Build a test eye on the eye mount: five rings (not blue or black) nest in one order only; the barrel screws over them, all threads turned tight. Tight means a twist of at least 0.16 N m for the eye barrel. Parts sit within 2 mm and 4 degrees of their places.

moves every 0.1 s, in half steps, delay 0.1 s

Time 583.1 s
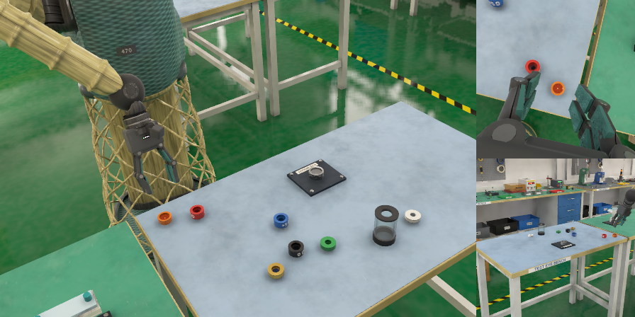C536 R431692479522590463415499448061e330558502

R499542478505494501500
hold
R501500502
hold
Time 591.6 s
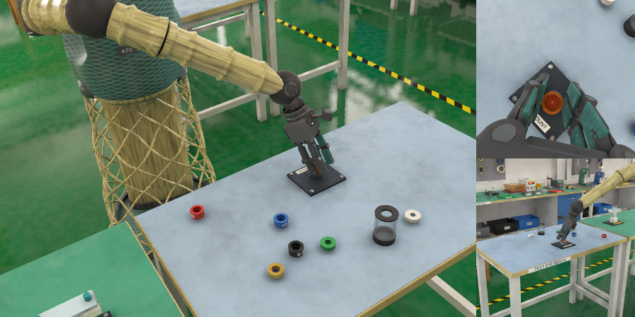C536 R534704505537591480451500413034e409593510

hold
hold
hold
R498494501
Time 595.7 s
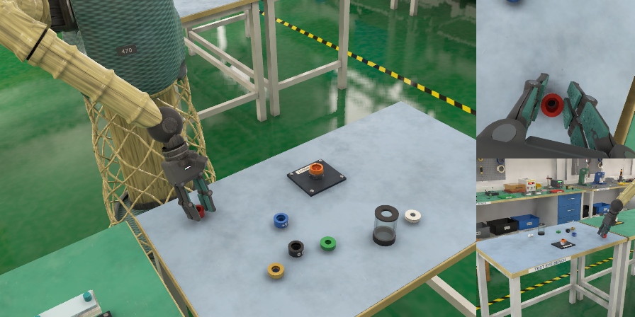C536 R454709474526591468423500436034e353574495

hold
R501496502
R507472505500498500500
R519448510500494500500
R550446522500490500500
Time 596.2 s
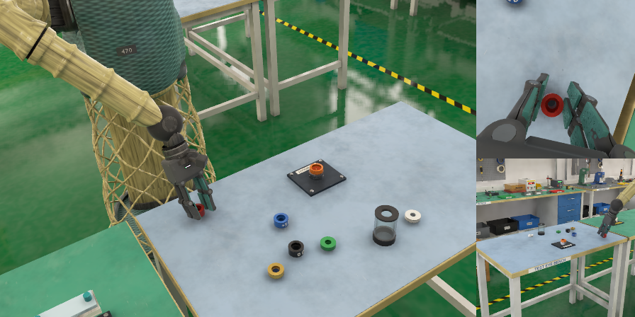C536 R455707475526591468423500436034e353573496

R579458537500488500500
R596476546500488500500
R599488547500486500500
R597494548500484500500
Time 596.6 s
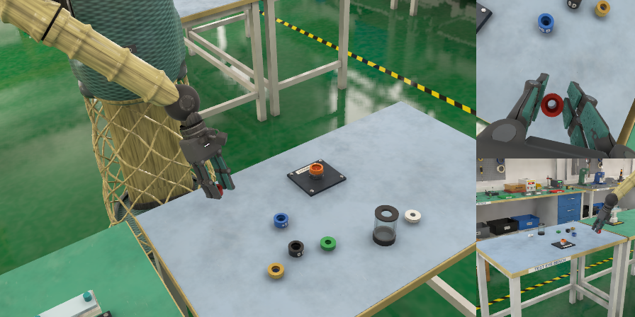C536 R470698482528591471429500430034e363568499

R599496547499484498500e575514517
R600496548501484497500e576516519
R600496548500484500500e569522515
R600494548499484498500e569526515
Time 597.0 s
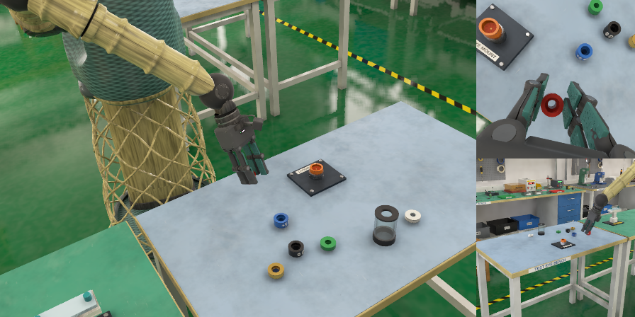C536 R492697492531591475438500422034e379571503

R597498548499486498500e568528518
R597496548499486498500e568530521
R594496547501488497500e564530523
R578496538501492497500
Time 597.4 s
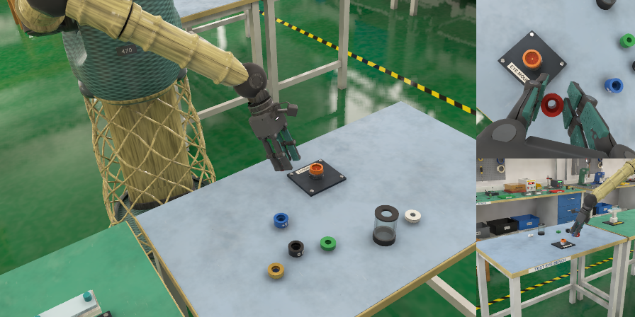C536 R514696503534591478447499415034e395578507

R558496529499494498500
R531498514
hold
hold
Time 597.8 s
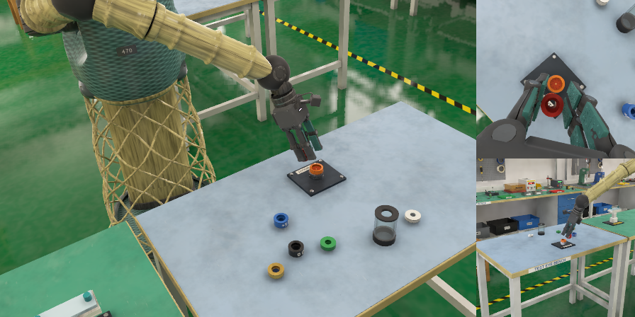C536 R527696510535591480451500413034e405582511

hold
R509500495
R519500489
R524504486
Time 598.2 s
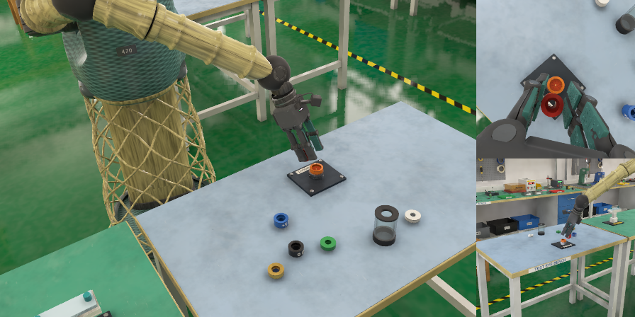C536 R528696509536591480451500413034e405583510

R527506482
R522508487
R516508491
R509508495
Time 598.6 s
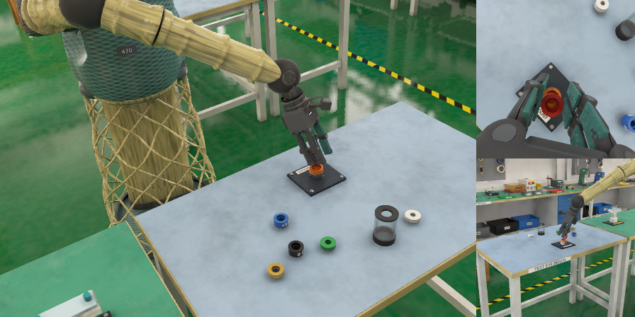C536 R533697506535591480451500413034e408588511

R503510498
R502510499
R500510500
R498510501
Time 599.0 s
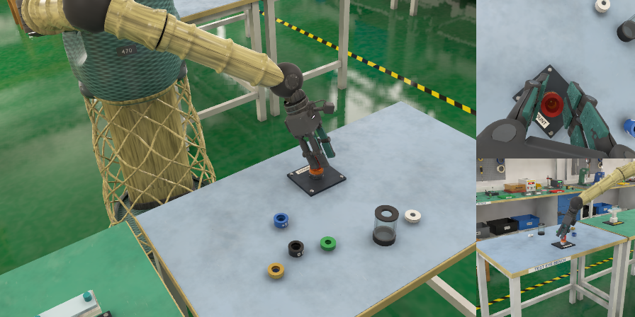C536 R535699505536591480451500413034e409590511

R498510501
R500506500
hold
hold
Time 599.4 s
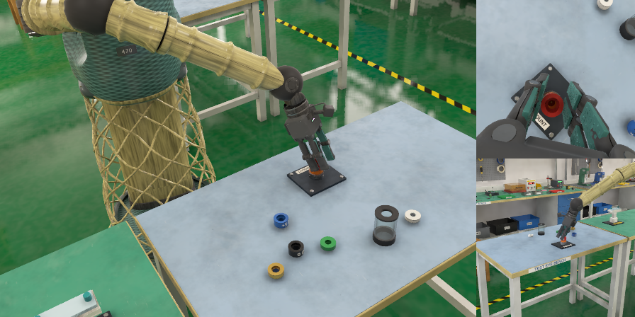C536 R534701505536591480451500413034e409591511

R500500500500500500526
hold
hold
hold
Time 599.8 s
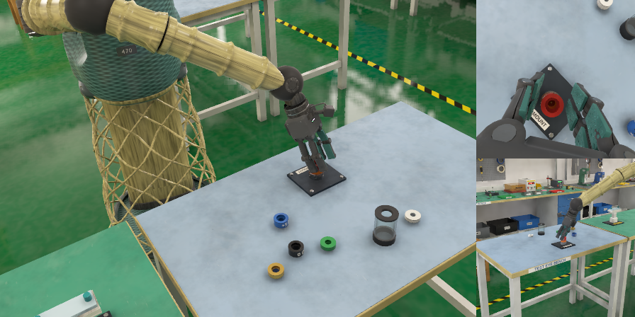C536 R534701505536591480451500413059e409591511

R500496500
R500474500500502500500
R498446497500504500500
R490428478500506500500
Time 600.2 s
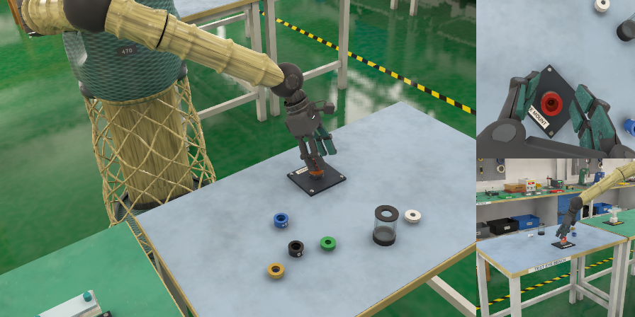C536 R534697505535591479450500413061e409590511

R479426456499508498500
R468448433499508498500
R461474416499510498500
R457496410500512500500e461502476
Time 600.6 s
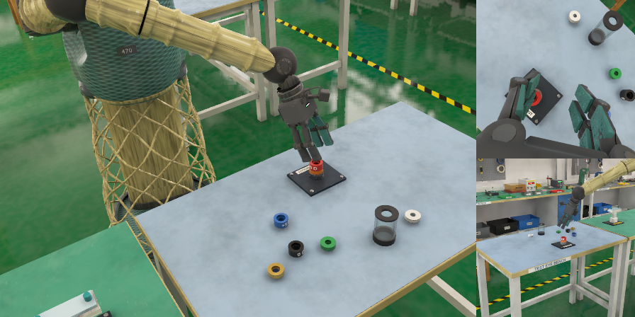C536 R529684493535591477445500416061e401582509

R456508408500512500500e465506479
R457512410497512499500e466512478
R455512411497512499500e466514478
R456512408499512498500e467514480
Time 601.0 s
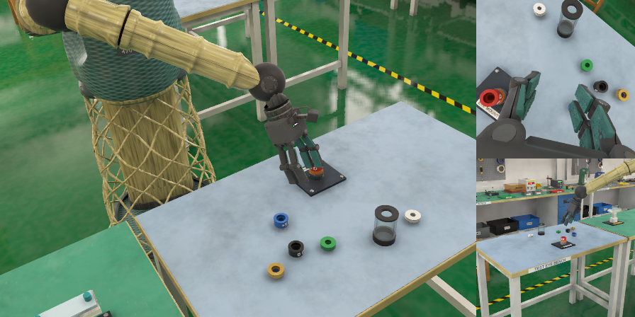C536 R519686473533590473438499422061e393584503

R456514408499512498500e467518480
R455512411497512499500e467520480
R455510411496512498500e470522480
R456514408496512498500e474524483
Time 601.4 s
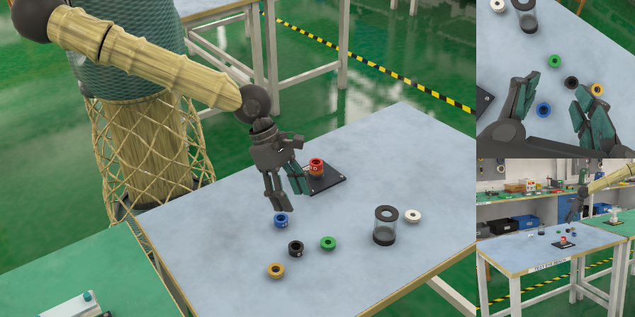C536 R509688453532590469431500428061e386588499

R457516410499510498500e477528484
R459520410499510498500
R462528415497508499500
R477536437497506499500
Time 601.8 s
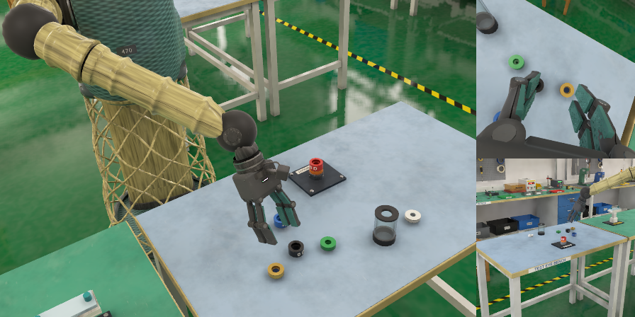C536 R500692433531589466425500433061e380595495

R491542461
R499528482498504501500
hold
hold
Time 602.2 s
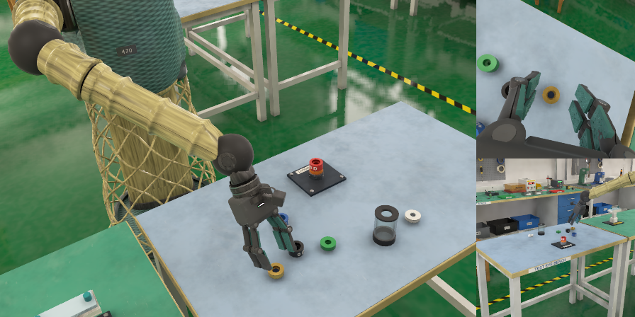C536 R497699425529589465423500436061e380603493

hold
hold
hold
R505520497
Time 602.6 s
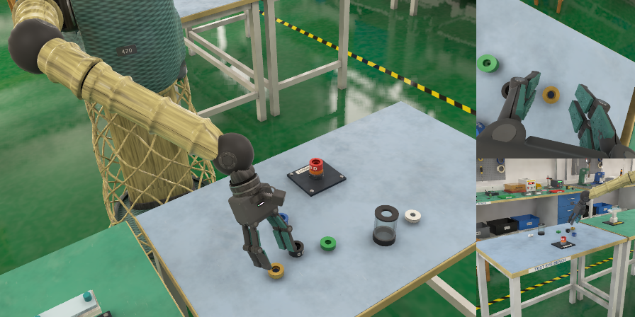C536 R497699425529589464423500436061e381603493

R511542491
R513550490
R511538491
R505520497499500498500
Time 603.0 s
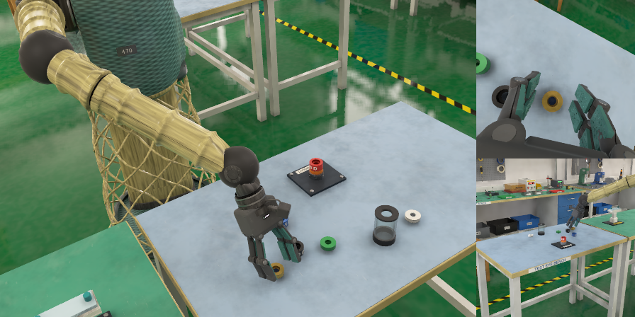C536 R500708423529589465423500436061e384609494

hold
hold
hold
R500500500500500500465
hold
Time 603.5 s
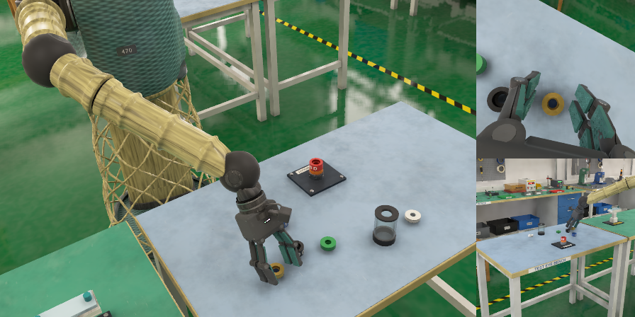C536 R500709423530588464423500436061e385612494

hold
hold
R501494502
R504472507500498500500
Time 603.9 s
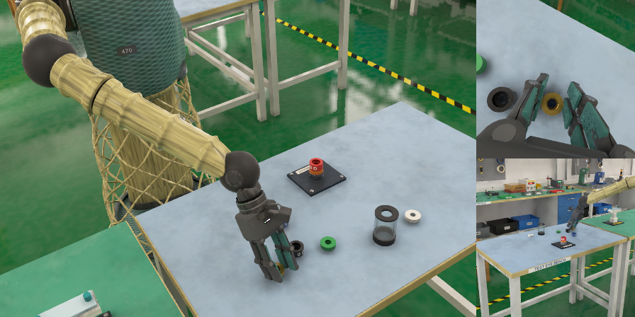C536 R500709423530589464423500436035e385612494

R509448516500494500500
R523442544500492500500
R539454572500490500500
R550470586500490500500
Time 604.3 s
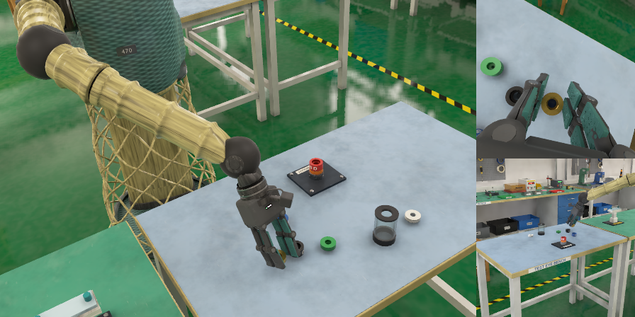C536 R503700428531588465426500433035e384605494

R554482593501488502500
R553488594501486502500
R550490594502486499500
R552490593502488499500e533478520
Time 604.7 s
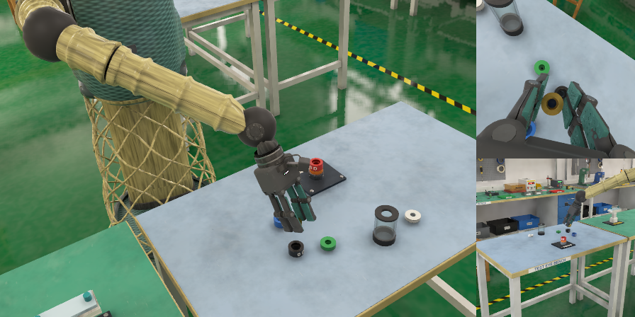C536 R514696448534589468432499426035e389598498

R552492593500486500500e537476525
R553492594500486500500
R552490593500486500500
R552492593502488499500
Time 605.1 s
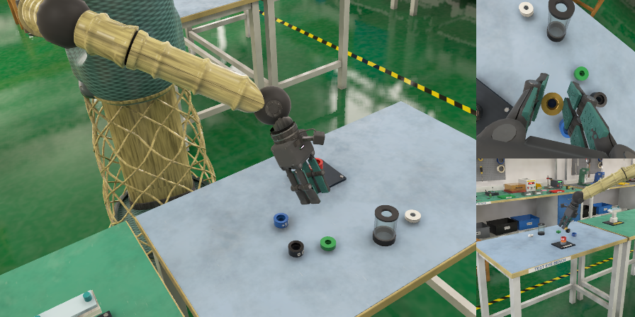C536 R526694468537588472440499420035e397593503

R552492593502488499500
R552492593500488500500
R549490589500490500500
R540492574500492500500
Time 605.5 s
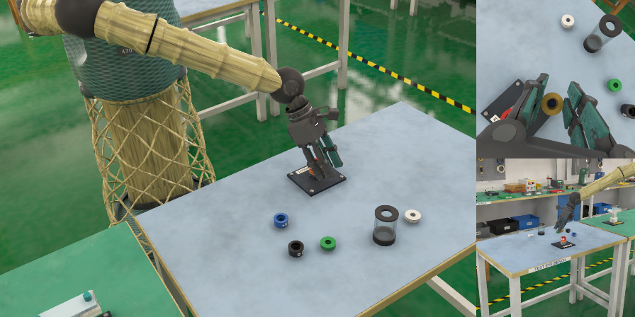C536 R537693489539589476448500415035e406591508

R529494555
R515496530502498499500
R505498509
hold
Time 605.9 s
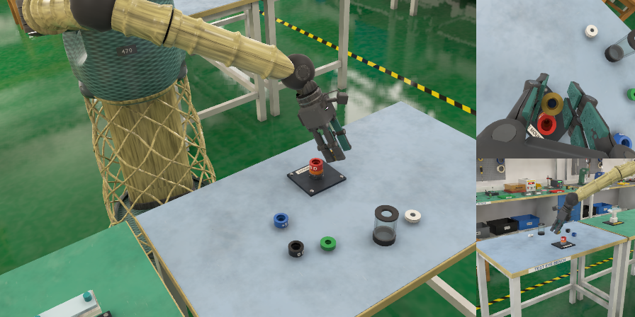C536 R544691501540589477451500413035e412590513

hold
R487500505
R474500511
R464502514
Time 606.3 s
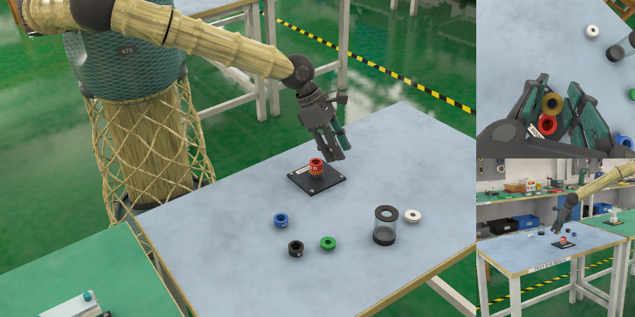C536 R543692502541589477451500413035e411590512

R462506515
R470510513e488478500
R478510510e494486501
R488510507
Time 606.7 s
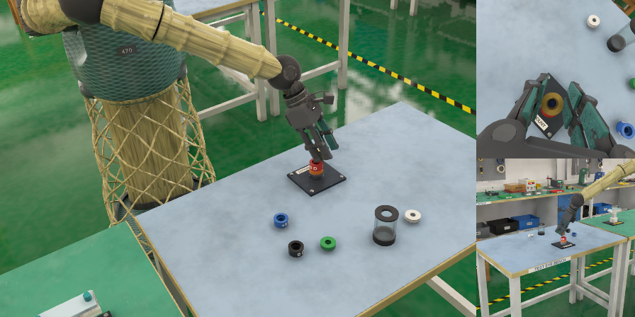C536 R536693504541588477451500413035e408585512

R494510501
R499510498
R500510500
R499510503
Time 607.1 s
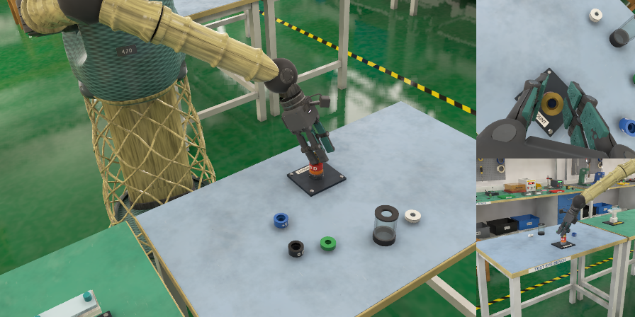C536 R534695505541589478451500413035e407585511

R498510501
hold
hold
hold
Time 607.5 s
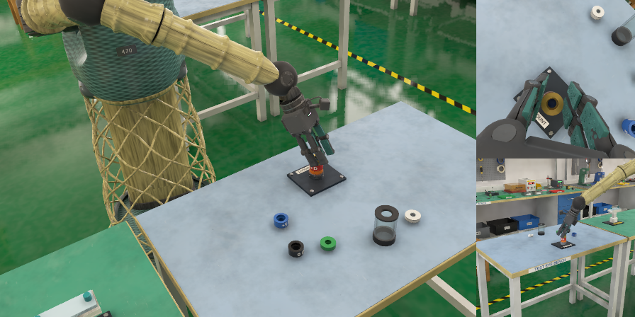C536 R534697505541589477451500413035e408586511

R500502500500500500525
hold
hold
hold
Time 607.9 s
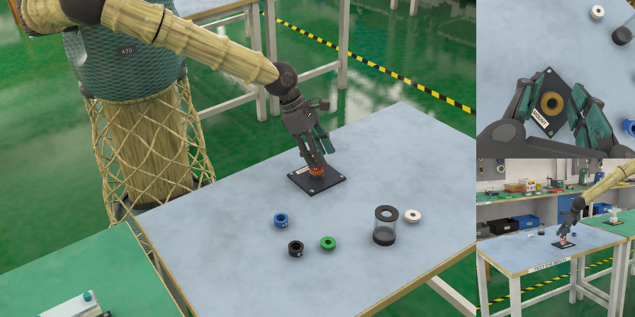C536 R534698505540589477451500413060e408586511

R500482500
R500456496500502500500
R497442471500504500500
R495446436500508500500
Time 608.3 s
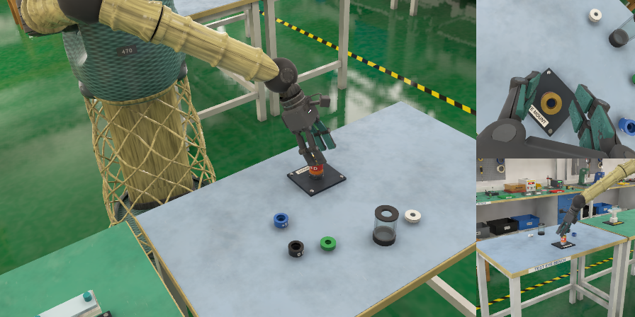C536 R534693505540589477451500413060e407584511

R492466410500510500500
R488492396500510500500
R489510393500510500500
R489516393499510498500
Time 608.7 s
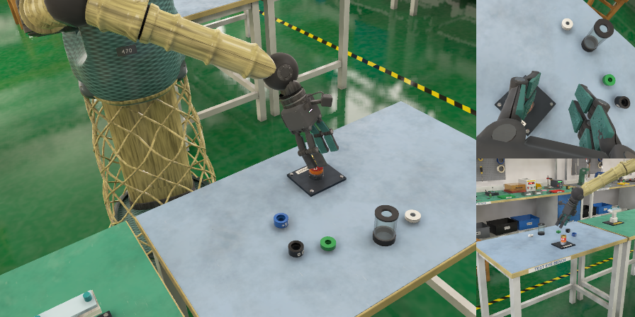C536 R532685487539589475445500417060e401585507

R489516393497510499500
R490518395498512501500
R491522397498512501500
R494528397497510499500e508554493
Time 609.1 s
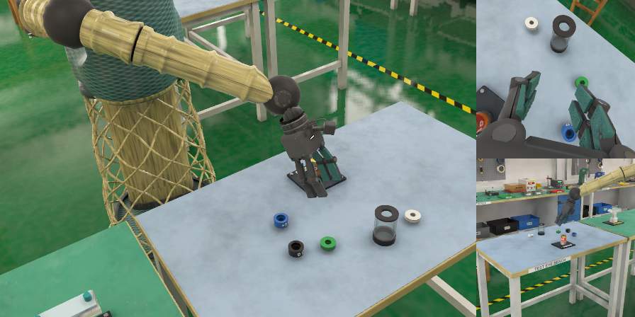C536 R529689463536589472438500421060e399596503

R495536412499508498500e512554497
R500546440499506498500
R505538469
R506518490497502499500
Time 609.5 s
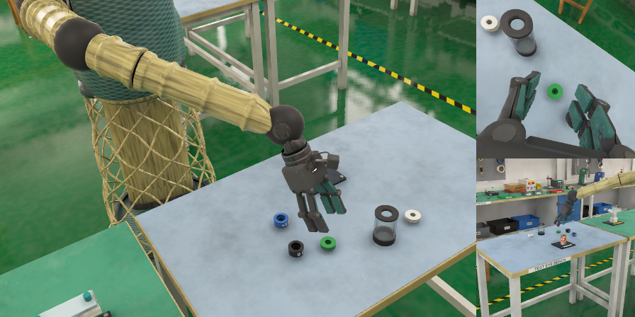C536 R528697444535589470434501425060e402609502

hold
hold
hold
hold
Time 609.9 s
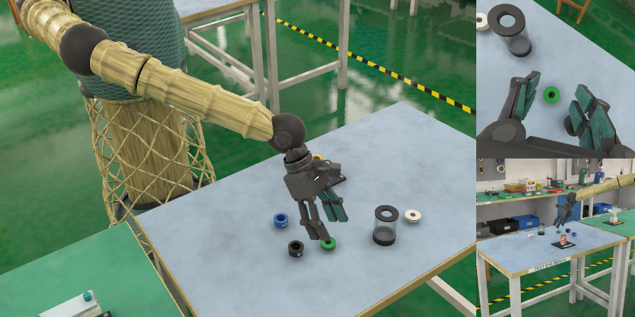C536 R529699442535588469433500426060e403611502

hold
R501498502
hold
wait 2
R505522497
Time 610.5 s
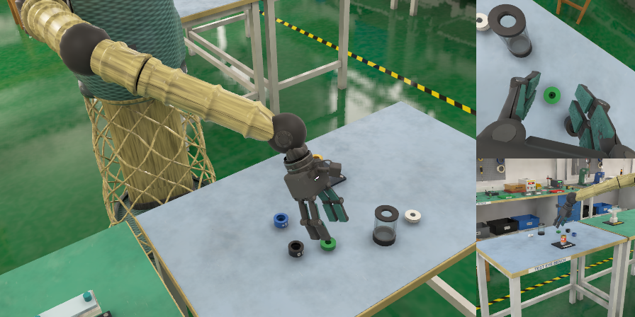C536 R529699442535588469433500426060e403611502

R511542491
R513548490
R509538492
R503520498
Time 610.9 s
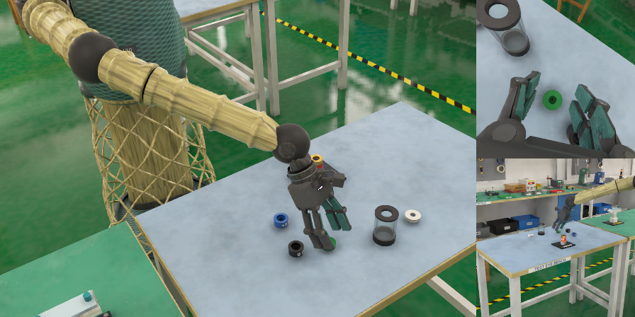C536 R531706441535588469433500426060e406618504

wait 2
R500500500
hold
R499500498
hold
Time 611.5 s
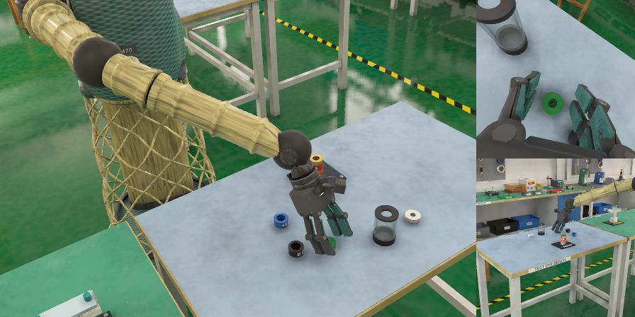C536 R531709440535588469433500426060e407620504

hold
hold
R500500500500500500465
hold
hold
